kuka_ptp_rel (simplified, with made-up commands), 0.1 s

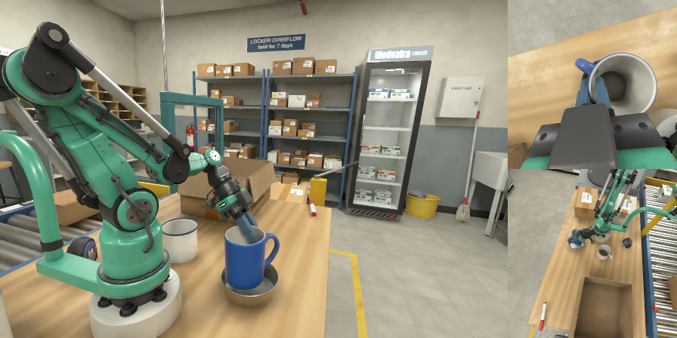R joints 20 -24 132 -37 82 78, 145 -165 111, -7 -61 -79, -100 9 2, 9. Camera -271 -300 355, 92 31 -23, 32 -95 3

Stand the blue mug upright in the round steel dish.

PTP_REL {A1 0.08, A2 3.94, A3 4.81, A4 0.01, A5 -0.05, A6 -0.07}
GRIP(0.0)
